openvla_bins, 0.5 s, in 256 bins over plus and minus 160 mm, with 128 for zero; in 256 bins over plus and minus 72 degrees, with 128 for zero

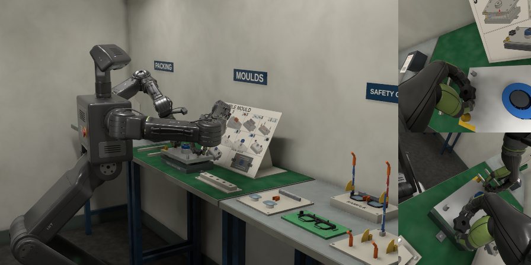R 1 82 2104, -1 98 21, -76 -15 63, 31, tips 15 24 124, 24 70 126, 6 69 125, -10 43 56, -22 42 50. L -110 50 2278, 1 98 19, -39 18 -90, 32, tips 15 -22 124, 24 -69 125, 6 -69 125, -10 -43 56, -22 -42 51. Base. Camera 600, -1 -98 -20

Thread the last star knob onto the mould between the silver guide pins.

128 127 127 128 128 128 43 128 128 128 128 128 128 128 128 128 128 128 128 128 128 128 128 128 128 128 128 128 46 128 128 128 128 128 128 128 128 128 128 128 128 128 128 128 128 128 128
